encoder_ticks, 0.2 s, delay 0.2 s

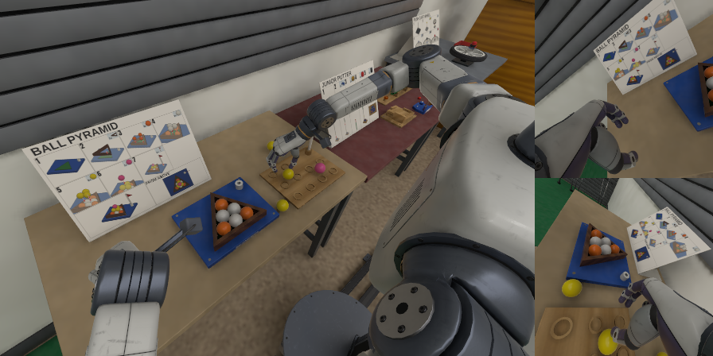R joints 83 61 -110 115 65 -32 16, 482 -187 86, 0 0 -100, 66 75 0, 43, tips 15 18 124, 24 76 126, 6 76 125, -10 40 66, -22 39 59. L joints 25 80 -30 128 54 -65 48, 470 340 193, 0 0 -100, -100 0 0, 50, tips 15 -14 124, 23 -79 125, 6 -79 125, -10 -40 66, -21 -39 60. Torso joints 725. Base. Camera 189 355 691, 37 -56 -74, -80 -60 6
2993,2742,794,3355,2784,1689,2230,43,15,18,124,24,76,126,6,76,125,-10,40,66,-22,39,59,2333,2955,1709,3503,2658,1306,2590,50,15,-14,124,23,-79,125,6,-79,125,-10,-40,66,-21,-39,60,725,0,0,2048

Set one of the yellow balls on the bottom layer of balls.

2994,2780,741,3324,2831,1751,2139,43,15,17,125,24,76,126,6,76,125,-10,40,65,-21,40,59,2334,2955,1709,3503,2659,1304,2589,50,16,-13,124,23,-79,126,6,-79,125,-10,-40,66,-21,-39,60,724,0,0,2048
